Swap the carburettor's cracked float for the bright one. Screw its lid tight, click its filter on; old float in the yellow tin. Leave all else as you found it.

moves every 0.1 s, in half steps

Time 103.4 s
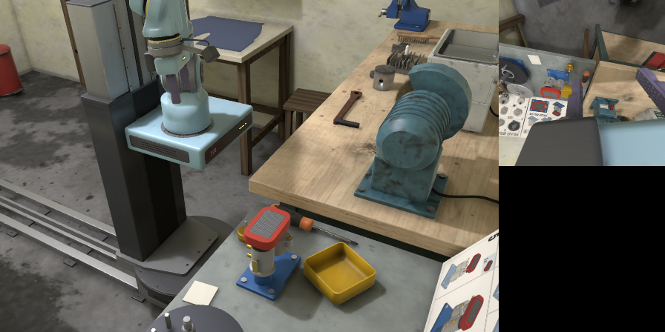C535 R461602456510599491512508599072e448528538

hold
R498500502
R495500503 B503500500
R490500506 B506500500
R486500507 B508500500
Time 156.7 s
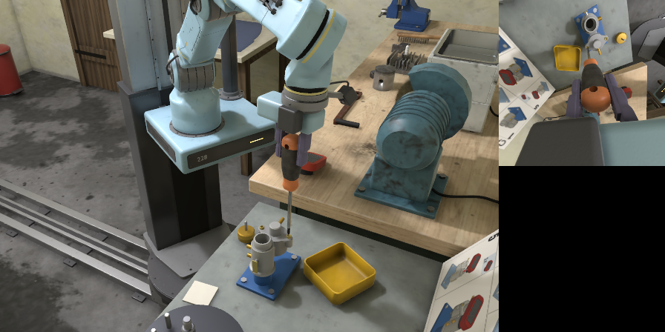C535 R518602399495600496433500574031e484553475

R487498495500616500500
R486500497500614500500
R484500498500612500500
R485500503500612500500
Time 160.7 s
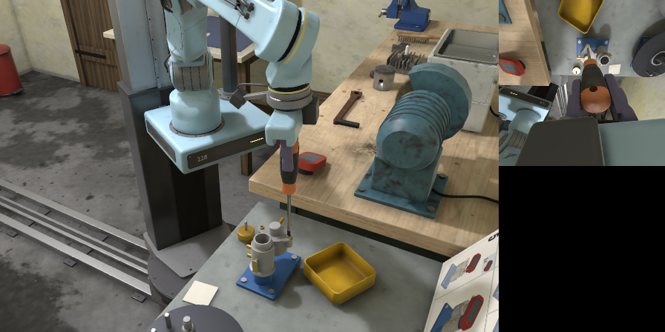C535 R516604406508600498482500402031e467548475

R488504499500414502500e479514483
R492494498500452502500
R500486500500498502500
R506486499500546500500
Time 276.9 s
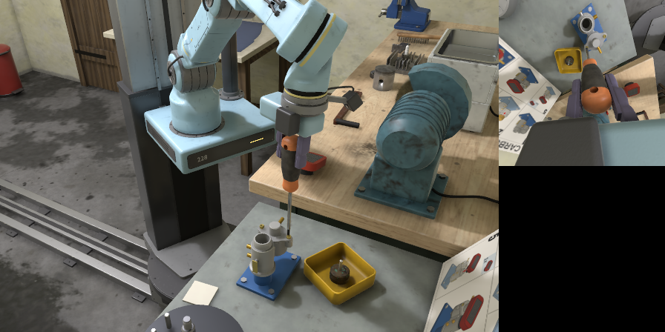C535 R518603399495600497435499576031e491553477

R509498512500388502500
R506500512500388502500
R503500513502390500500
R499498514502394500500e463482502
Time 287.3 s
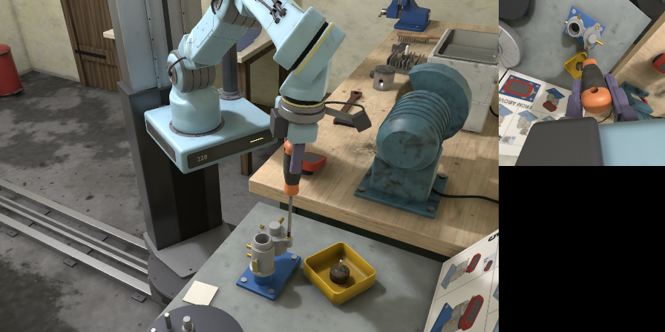C535 R516605399494600501482498598031e495557476

hold
hold
R492510500502544500500
R487510501500582500500
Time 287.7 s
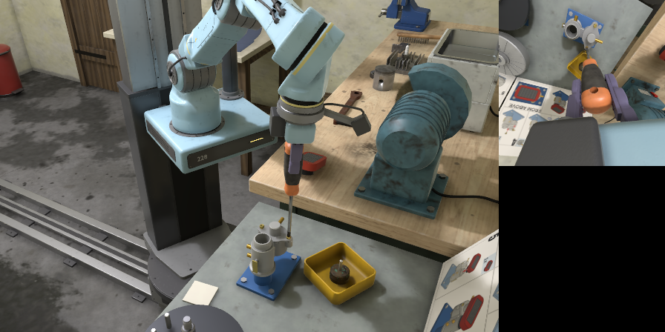C535 R515605399494600502502498600031e496557476

R487510503502594500500
R487510505502598500500
R488510508502598500500
R490510508502594500500
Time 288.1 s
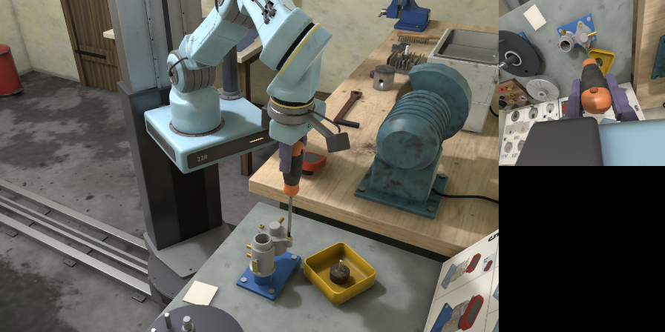C535 R513605399497600504558499581031e497557477

R494510507504560501500
R497510503504526501500
hold
hold
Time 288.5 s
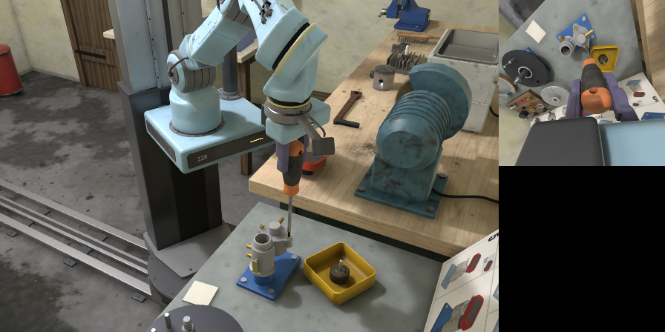C535 R512605400498600504575498566031e498557477

R502508500503498503500
R502506500503490503500
R500494500
R500478500502490500500
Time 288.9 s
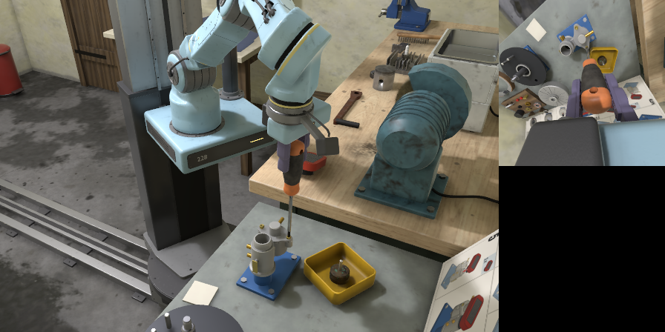C535 R513605400497600505572498569032e498558477

R502464498502462500500
R506464493500430500500
R508476492500408500500
R509488496500398500500
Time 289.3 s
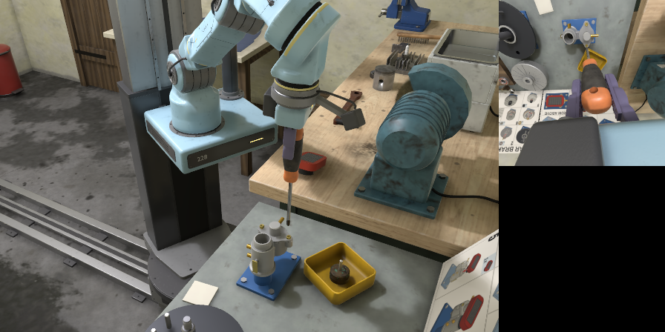C535 R514598399495600504533498594032e495559474

R508494500500394500500
R507496504502392500500
R505500507502394500500
R504500509500392500500
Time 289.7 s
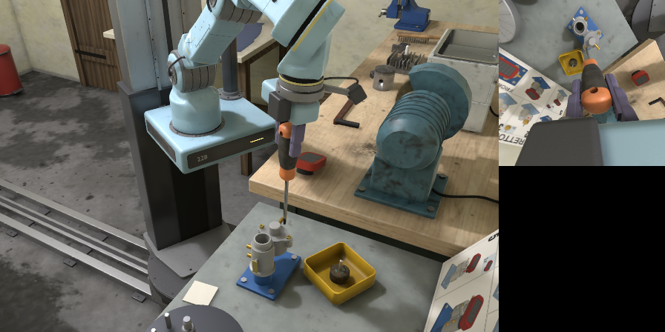C535 R515598399494600499445498583032e493555476

R501498515500394500500
R496498518500396500500
R493500521500394500500
R491500523500392500500
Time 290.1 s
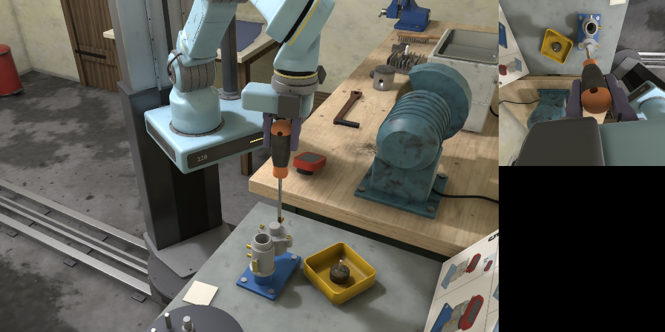C535 R515598404497600494401498516032e488547482

R487498522500392502500
R483498521500394502500e455472516
R481498522500394500500
R479500522500396500500
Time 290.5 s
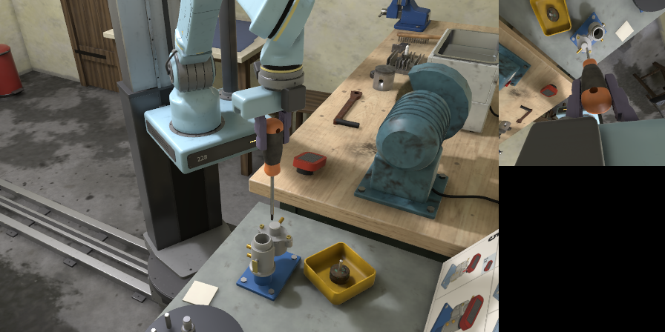C535 R511597408501600494414498448032e478541485

R479500520500400500500
R478498516500402500500
R477498511500402500500
R477500511500402500500
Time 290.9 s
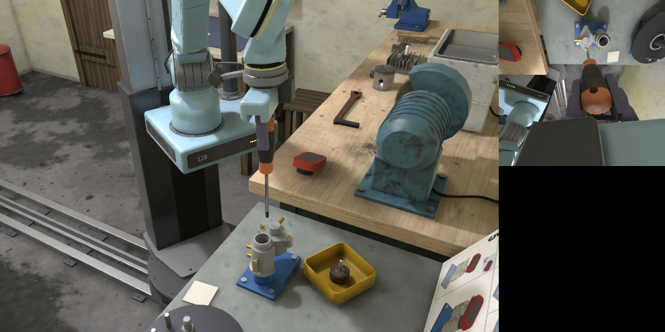C535 R506597411506600497483498402032e470538487

R477500509500402500500
R478500505500402500500
R482500500500404500500
R484500496500404500500
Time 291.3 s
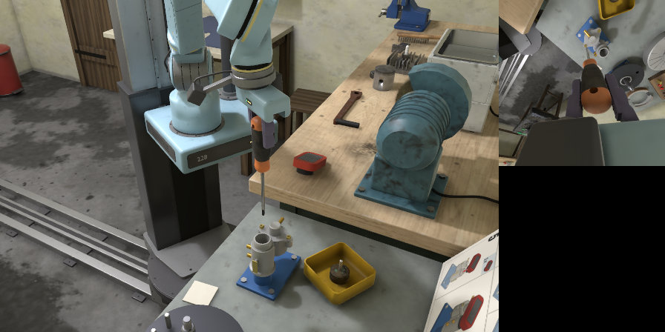C535 R502597412506600501555498416032e464538485

R487500495500412500500
R492500498500448500500
hold
hold
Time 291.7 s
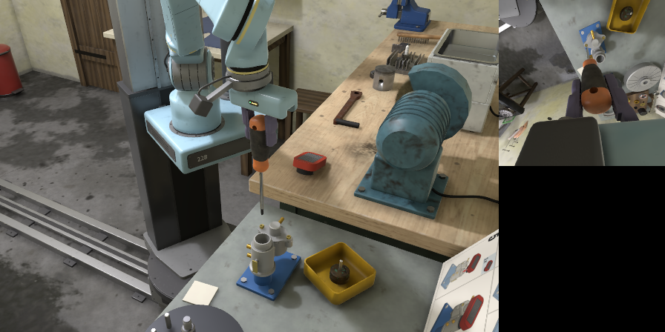C535 R500597412506600503578498438031e462540483

hold
R500512500
R500526500
R500530500
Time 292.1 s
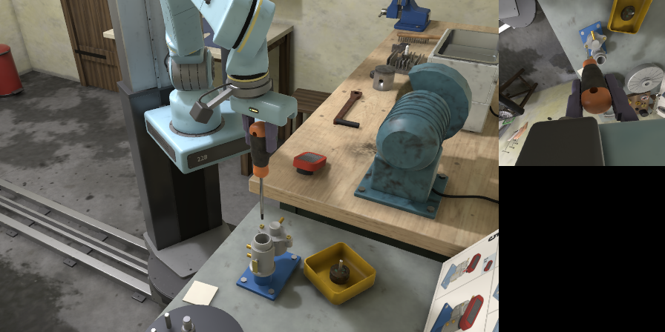C535 R500601412506600503578498438031e461540483

R500526500
R500520500
R500514500
R500508500
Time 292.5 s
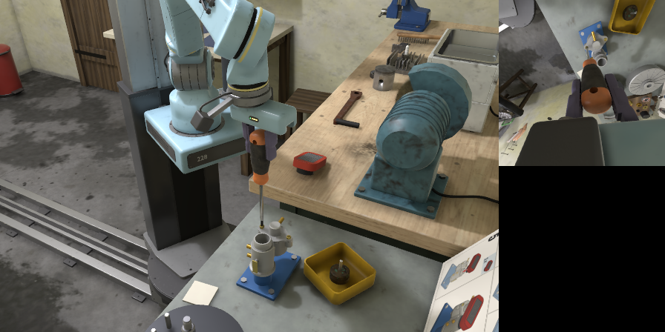C535 R500604412506600503578497438031e461540482

hold
hold
R505508503502540500500
R509510506502580500500
R511510507502596500500
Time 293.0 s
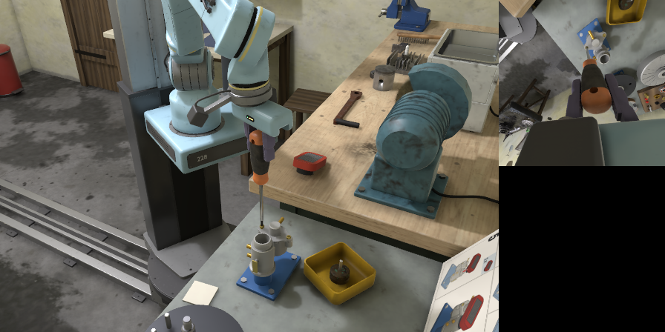C535 R501604412506600502564497423031e463539484

R512510503502596500500
R512510501502596502500
R513510499502598502500
R513510497502598500500
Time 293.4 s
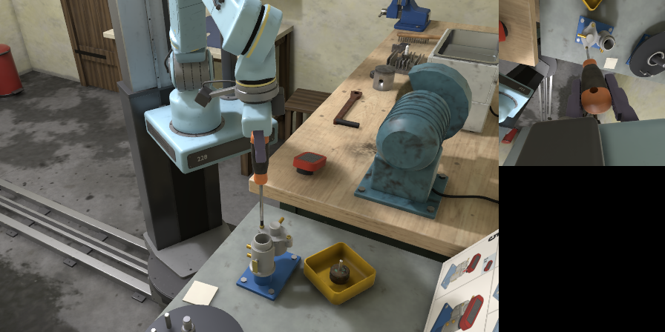C535 R504604413506600497488498401031e468537487

R512510494502600500500
R512510494502600502500
R510510492502604502500
R507510489502604500500
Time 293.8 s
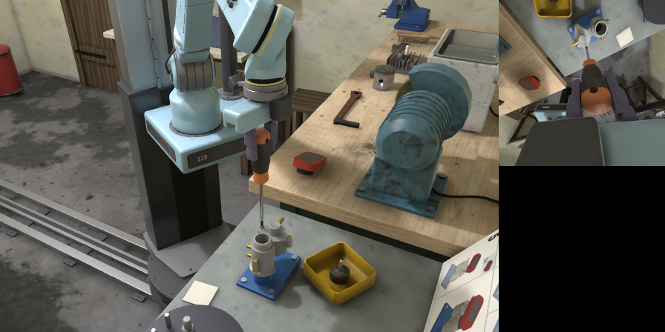C535 R506604412503600493423498436031e475537489

R505510487502608500500
R503510486502608500500
R501510486502610500500e528518486
R497510485502614500500
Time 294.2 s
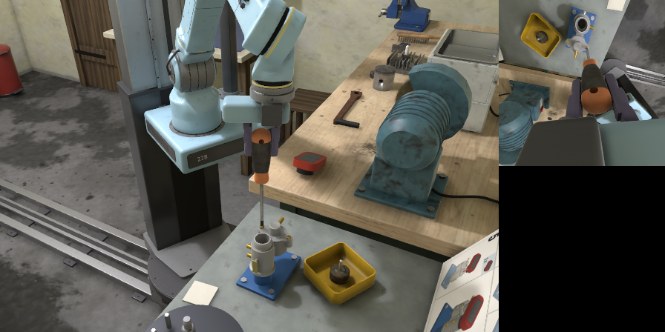C535 R507604409497600493401498514031e482540488

R493510486502616498500
R491510488502618500500
R490510490502616500500
R487510493502618500500
